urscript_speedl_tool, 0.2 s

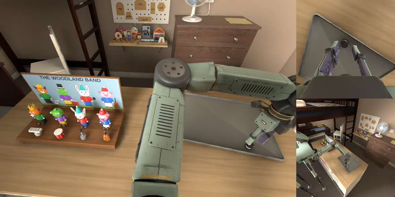R 421 495 310, -1 100 0, -95 -1 -30, 38. Base. Head 5 42. Camera 1351, 0 67 74, 100 0 0

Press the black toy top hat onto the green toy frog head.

speedl(in_tool([0.008, -0.017, 0.006, 0.00, 0.00, 0.05]), a=5)
rq_move(175)
set_base([0.000, 0.000, 0.00])
set_head([0.00, 0.00])
